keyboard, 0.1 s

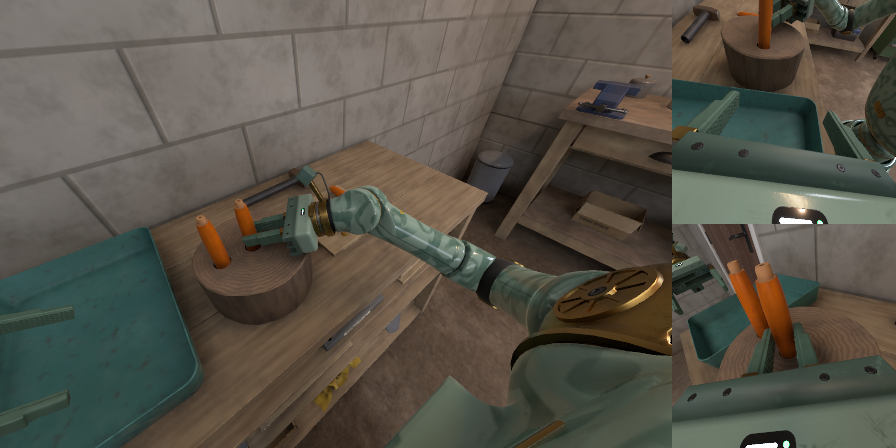R -155 321 318, -97 24 -5, -5 0 100, 25. L -340 317 108, 73 42 54, 58 3 -82, 110. Base. Head -36 43. Camera 464, 0 68 73, 100 0 0

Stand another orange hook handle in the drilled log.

R> d1 z12
